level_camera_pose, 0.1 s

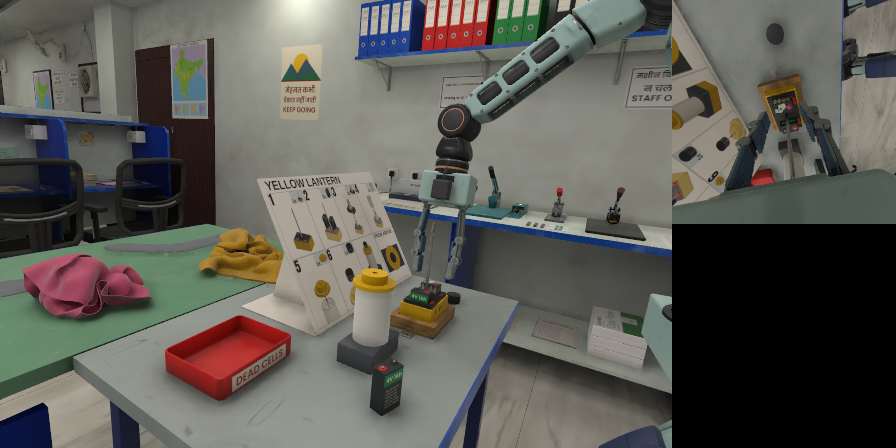R 209 226 729, -11 98 -15, 83 1 -55, 54. Base. Camera 337, 1 21 98, 100 -6 0
R552557432489598485583501445054 B500500500

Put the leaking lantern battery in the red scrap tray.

R552561432489598484583500444050
